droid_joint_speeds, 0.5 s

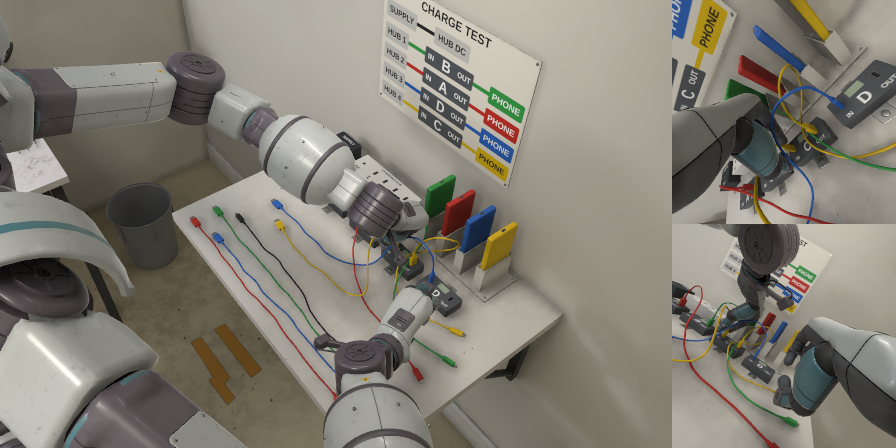R joints 60 69 -90 121 -36 -42 108, 607 -248 897, 55 15 -82, 80 20 57, 10, tips 24 37 133, 26 80 136, 9 54 93. L joints 81 15 -96 87 28 -88 72, 726 -40 859, 0 37 -93, -100 1 0, 12, tips 21 -35 153, 24 -81 155, 9 -54 93. Torso joints 542. Base. Camera 73 -696 1882, 41 55 -73, 80 -60 0

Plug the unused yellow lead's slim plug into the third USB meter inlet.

[0.00, 0.00, 0.00, -0.01, 0.00, 0.00, 0.00, 0.91, 0.000, 0.000, 0.000, 0.000, 0.000, 0.000, 0.000, 0.000, 0.000, 0.00, 0.00, 0.00, 0.00, 0.00, 0.00, 0.00, 0.85, 0.003, -0.011, 0.001, -0.001, 0.000, -0.001, 0.000, 0.000, 0.000, 0.001, 0.000, 0.000, 0.000]
